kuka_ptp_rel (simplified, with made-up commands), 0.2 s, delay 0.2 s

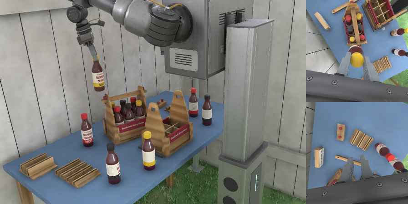R joints 102 44 -120 105 -67 3 26, 501 -340 282, -1 0 -100, -84 -55 0, 18. L joints 115 17 -119 81 -66 40 25, 570 144 432, -17 -20 -97, -76 65 0, 30. Torso joints 925. Base. Camera -541 1003 741, 62 -69 -37, -76 -65 -5

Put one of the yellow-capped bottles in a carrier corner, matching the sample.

R: PTP_REL {A1 0.08, A2 0.06, A3 0.01, A4 0.10, A5 -0.05, A6 0.01, A7 0.04}
L: PTP_REL {A1 1.93, A2 -3.25, A3 -0.52, A4 5.02, A5 0.97, A6 0.40, A7 -10.11}
L: GRIP(0.0)
